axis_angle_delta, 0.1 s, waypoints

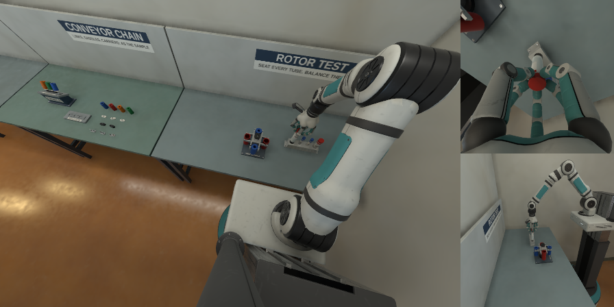R 569 -64 992, 0 0 -100, 0 -100 0, 26, tips 0 -21 146, 20 -6 146, 13 17 146, -12 17 146, -20 -6 146. Base. Camera 2 201 1724, 41 10 -90, 24 -97 0

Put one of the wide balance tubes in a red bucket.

position: -0.7 3.0 3.4; rotation: 0.67 0.44 -0.59 0.1; gripper: 1.2; thumb: 0.0 0.9 -0.4; index: -1.3 0.4 -0.7; middle: -0.8 -1.1 -0.6; ring: 0.8 -1.1 -0.7; little: 1.3 0.3 -0.6
base: 0.0 0.0 0.1
